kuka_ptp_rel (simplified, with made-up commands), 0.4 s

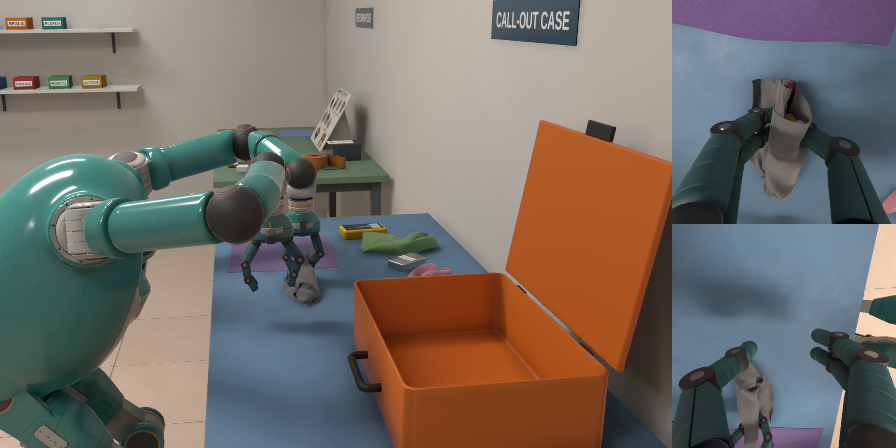R joints 121 69 -72 124 -76 91 82, 419 -135 889, 0 0 -100, -100 0 0, 60, tips 0 -39 146, 12 38 147, -12 38 147. L joints 122 57 -84 103 -81 83 73, 503 93 831, 0 0 -100, 100 0 0, 2, tips 0 10 144, 12 -9 145, -12 -10 146. Torso joints 342. Base. Camera 346 -1591 1419, 13 95 -27, 99 -14 -1

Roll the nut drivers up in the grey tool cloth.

R: PTP_REL {A1 0.01, A2 0.02, A3 0.02, A4 0.06, A5 0.01, A6 0.00, A7 0.04}
L: PTP_REL {A1 0.02, A2 0.02, A3 0.00, A4 0.06, A5 0.00, A6 0.00, A7 0.05}
L: GRIP(72.7)
L: SET_thumb({thumb_x 0.0, thumb_y 36.3, thumb_z 2.0})
L: SET_index({index_x 0.0, index_y -35.5, index_z 0.8})
L: SET_middle({middle_x 0.0, middle_y -36.1, middle_z 1.0})
